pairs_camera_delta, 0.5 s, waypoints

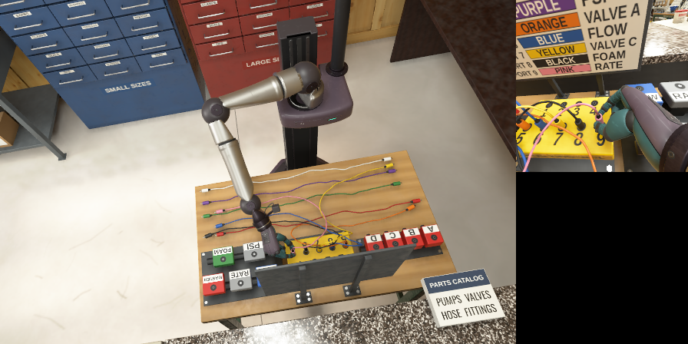R 125 293 1342, 76 41 50, -13 86 -50, 4, tips 15 33 124, 16 60 125, 7 45 64, -10 43 57, -21 41 52. Base. Camera 1408, -12 -50 -86

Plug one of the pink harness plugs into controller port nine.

position x=+1 y=+4 z=+9 grip=-4 thumb thumb_x=+1 thumb_y=+6 thumb_z=-2 index index_x=+1 index_y=-6 index_z=-2 middle middle_x=+0 middle_y=+0 middle_z=+0 ring ring_x=+0 ring_y=+0 ring_z=-1 little little_x=+0 little_y=+0 little_z=+0 | base forward=+0 left=+0 turn_left=+0.0
